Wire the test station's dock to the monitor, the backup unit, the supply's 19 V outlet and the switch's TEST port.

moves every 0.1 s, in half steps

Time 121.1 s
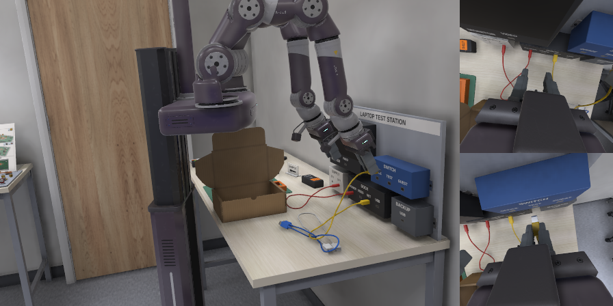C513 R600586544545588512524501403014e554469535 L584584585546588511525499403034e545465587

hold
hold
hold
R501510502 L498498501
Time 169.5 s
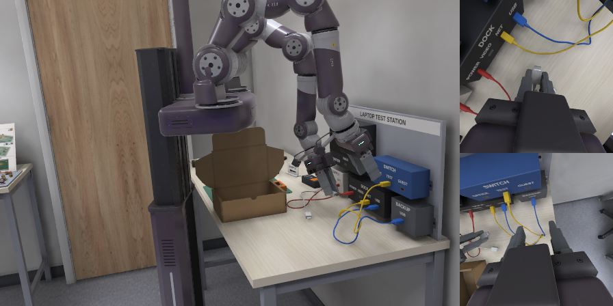C513 R591582522546588512524500403051e549464518 L579612573532588465427499432020e556492597

L524490512502444499500
L522490513500444500500
L522488513500444500500
L522488513502446499500
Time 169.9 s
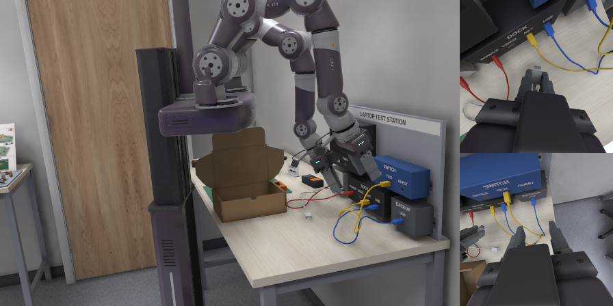C513 R591582522546588512524500403051e549464518 L585610576543588480460498408020e553491593

L522488513502446499500
L521490514500448497500
L520490513500450497500
L516490511500456500500
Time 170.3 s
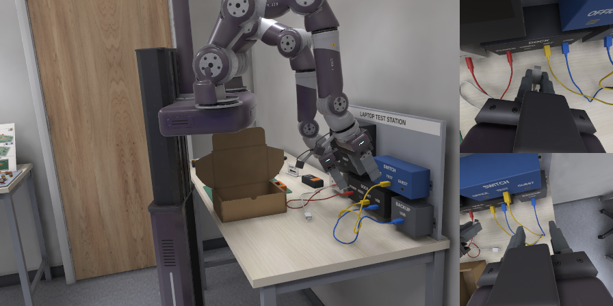C513 R591582522546588512524500403051e549464518 L589608578548588497497498400020e551489587

L511490512500460500500
L510492510502466499500
L509494508502472499500
L508494507500478500500
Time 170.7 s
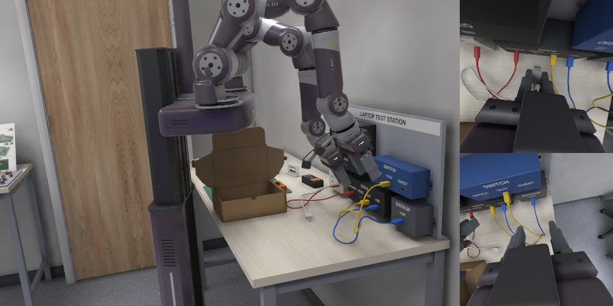C513 R591582522546588512524500403051e549464518 L592607580547588508520499402020e553488584

L505496506500484500500
L501496504500490500500
hold
hold
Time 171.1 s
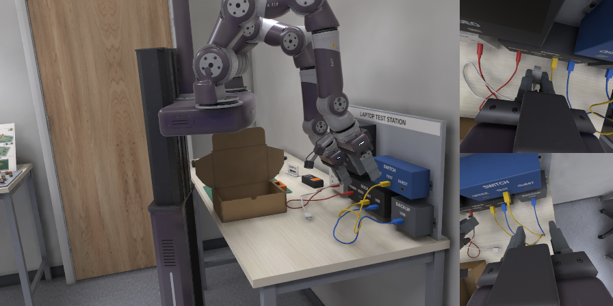C513 R591582522546588512524500403051e549464518 L592606580546588511526499403020e553488583

hold
hold
hold
hold
